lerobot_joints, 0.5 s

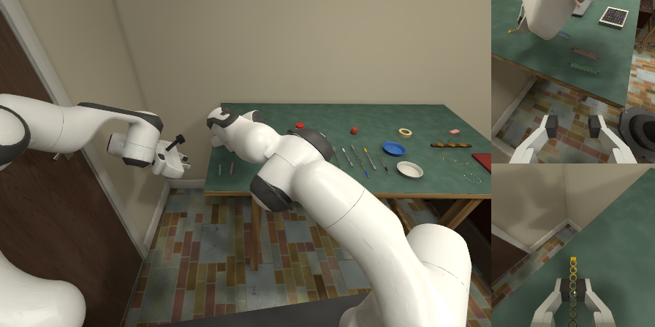R joints 44 67 -33 65 95 24 104, 860 -45 871, 61 44 -66, 59 -81 1, 8. L joints -26 44 45 110 58 26 59, 695 129 876, 21 -79 -57, -97 -26 0, 37. Camera -80 -11 1523, 75 -10 -66, -14 -99 0
{"right_j1.pos": 43.6, "right_j2.pos": 66.5, "right_j3.pos": -33.1, "right_j4.pos": 64.8, "right_j5.pos": 95.1, "right_j6.pos": 23.8, "right_j7.pos": 103.8, "right_grip.pos": 10, "left_j1.pos": -26.2, "left_j2.pos": 43.6, "left_j3.pos": 45.0, "left_j4.pos": 110.0, "left_j5.pos": 57.6, "left_j6.pos": 25.9, "left_j7.pos": 58.5, "left_grip.pos": 46}

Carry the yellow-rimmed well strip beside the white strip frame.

{"right_j1.pos": 40.3, "right_j2.pos": 49.7, "right_j3.pos": -38.8, "right_j4.pos": 84.7, "right_j5.pos": 75.8, "right_j6.pos": 58.0, "right_j7.pos": 78.5, "right_grip.pos": 7, "left_j1.pos": -26.1, "left_j2.pos": 43.6, "left_j3.pos": 45.0, "left_j4.pos": 109.9, "left_j5.pos": 57.6, "left_j6.pos": 25.8, "left_j7.pos": 58.6, "left_grip.pos": 46}
